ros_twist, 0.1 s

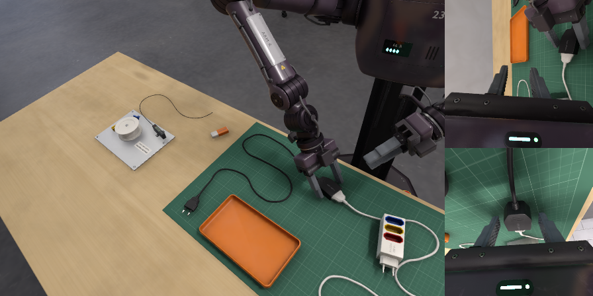R 443 -77 872, 24 52 -82, -91 42 0, 65. L 447 1 1030, 64 -60 -48, -48 18 -86, 36. Base. Camera 928 0 1584, -51 -44 -74, -51 85 -15

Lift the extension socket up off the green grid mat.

right_twist: {linear: {x: 0.000, y: 0.000, z: 0.000}, angular: {x: 0.00, y: 0.00, z: 0.00}}
right_gripper: {position: 0.025}
left_twist: {linear: {x: 0.000, y: 0.000, z: 0.000}, angular: {x: 0.00, y: 0.00, z: 0.00}}
left_gripper: {position: 0.036}
cmd_vel: {linear: {x: 0.000, y: 0.000}, angular: {z: 0.00}}
